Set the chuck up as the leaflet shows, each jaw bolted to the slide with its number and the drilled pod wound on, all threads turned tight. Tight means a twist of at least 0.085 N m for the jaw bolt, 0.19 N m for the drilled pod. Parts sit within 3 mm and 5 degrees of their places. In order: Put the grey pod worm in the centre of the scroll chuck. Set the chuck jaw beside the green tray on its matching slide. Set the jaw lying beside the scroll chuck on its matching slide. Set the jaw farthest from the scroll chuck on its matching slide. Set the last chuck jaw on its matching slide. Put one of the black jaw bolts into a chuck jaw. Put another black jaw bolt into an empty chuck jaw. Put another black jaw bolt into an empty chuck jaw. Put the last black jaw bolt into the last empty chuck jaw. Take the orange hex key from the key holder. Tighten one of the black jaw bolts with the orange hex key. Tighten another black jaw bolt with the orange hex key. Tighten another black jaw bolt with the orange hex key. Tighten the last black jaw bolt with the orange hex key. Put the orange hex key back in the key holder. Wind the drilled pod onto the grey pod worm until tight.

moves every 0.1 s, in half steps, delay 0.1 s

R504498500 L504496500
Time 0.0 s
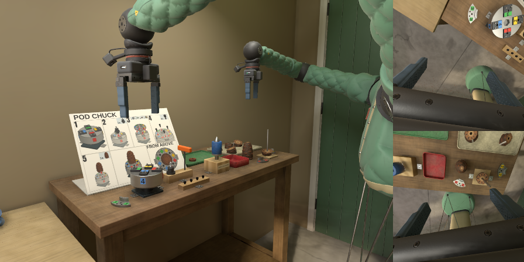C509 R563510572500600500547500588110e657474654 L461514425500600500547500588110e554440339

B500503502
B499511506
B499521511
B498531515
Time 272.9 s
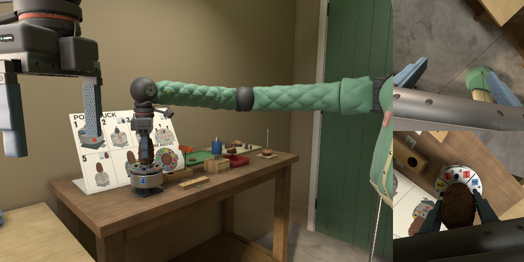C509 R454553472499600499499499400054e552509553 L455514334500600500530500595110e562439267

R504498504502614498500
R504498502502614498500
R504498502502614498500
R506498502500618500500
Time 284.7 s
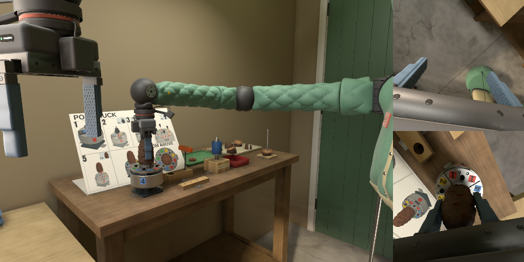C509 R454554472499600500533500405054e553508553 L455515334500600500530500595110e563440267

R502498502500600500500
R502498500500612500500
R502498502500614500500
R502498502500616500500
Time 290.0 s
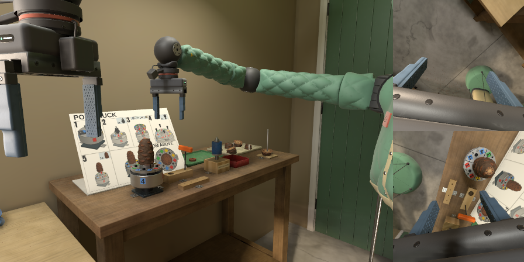C509 R474522473500600500403500526076e561487564 L455515334500600500530500595110e562440267

done
